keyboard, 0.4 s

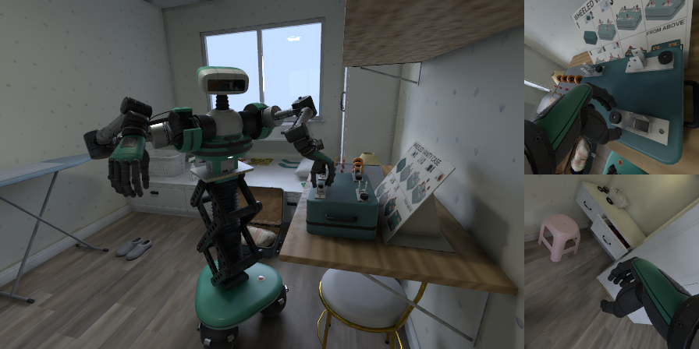R -324 219 614, 1 100 0, 7 0 -100, 42, tips 15 18 125, 21 75 125, 4 76 125, -12 76 122, -28 78 109. L 210 322 877, -1 100 0, -91 0 -43, 41, tips 12 -16 124, 23 -72 126, 6 -71 126, -10 -40 66, -22 -39 58. Base. Camera 1336, -1 30 95, 100 4 0

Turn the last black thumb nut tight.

L> a3 r13 s1 x1 thumb 1 2 0 index 0 -2 -1 middle 1 -4 -1
